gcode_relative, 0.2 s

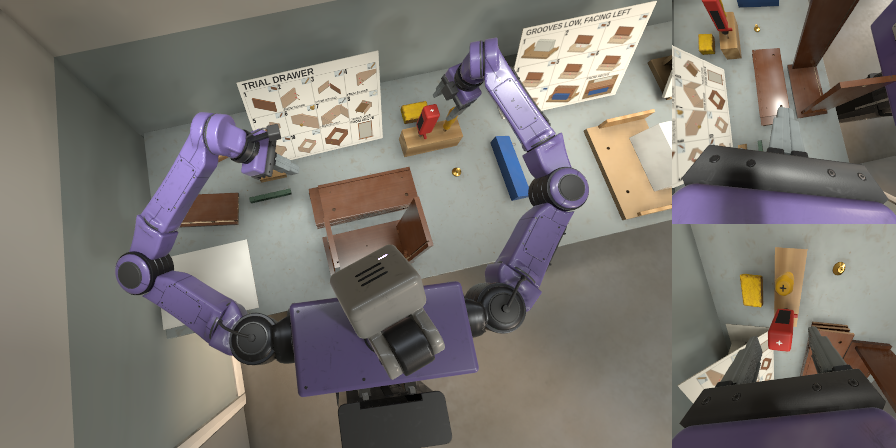R 623 -296 1083, 9 13 -99, -94 -33 -12, 66. L 445 141 1189, -12 -62 -78, -98 22 -2, 0. Base. Camera 94 71 2008, 24 -2 -97, -13 -99 -1

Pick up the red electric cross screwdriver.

T1 G91 G1 X3.4 Y10.6 Z-11.2 A-2.4 B2.4 C-5.5 S66.1
T2 G91 G1 X0.0 Y0.0 Z0.0 A0.0 B0.0 C0.0 S0.3
